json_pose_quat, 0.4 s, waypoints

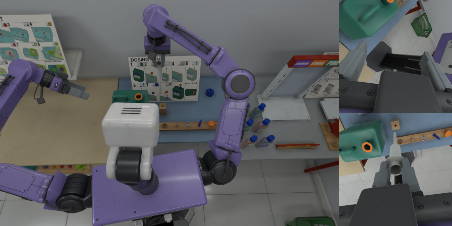R 516 -106 476, 0 0 -100, -15 -99 0, 23. L 470 229 410, -14 -73 -67, -75 -36 55, 94. Base. Camera -22 -57 1096, 43 -8 -90, -18 -98 0
{"right": {"position": [0.516, -0.106, 0.476], "rotation": [0.002, -0.997, 0.075, 0.002], "gripper": 0.023}, "left": {"position": [0.470, 0.229, 0.410], "rotation": [0.391, 0.819, -0.407, 0.109], "gripper": 0.094}, "base": [0.000, 0.000, 0.000]}

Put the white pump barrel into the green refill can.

{"right": {"position": [0.511, -0.037, 0.513], "rotation": [0.001, -0.997, 0.075, 0.001], "gripper": 0.000}, "left": {"position": [0.470, 0.230, 0.410]}}
